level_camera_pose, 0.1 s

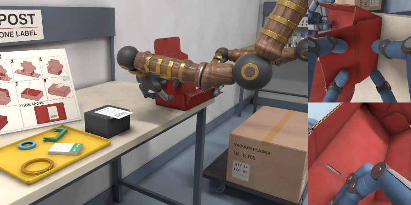R 219 370 1450, -53 51 -68, -80 -3 60, 194, tips 0 -93 178, -25 0 112, -1 120 175, 17 0 147. L 54 315 1233, 50 56 66, 32 59 -74, 64, tips 0 42 179, 41 0 179, 0 -42 178, -42 0 179. Base. Camera 1264, 0 29 96, 100 0 0
R555592613447551432420497560194t500500500i500500500m500500500r500500500 L513579558550556566532559426064t500500500i500500500m500500500r500500500 B500500500

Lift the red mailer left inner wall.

R555593612447551432420497560179t500513499i500500501m501493502r504500495 Lm500500501
